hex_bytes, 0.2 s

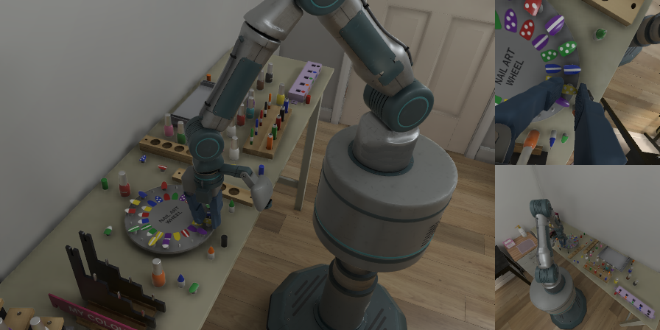R -42 816 749, 9 100 -2, 95 -9 -31, 25. Base. Camera 1672, 3 64 76, 100 -5 0

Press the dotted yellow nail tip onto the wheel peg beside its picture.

80980183E800800800FFF800800800
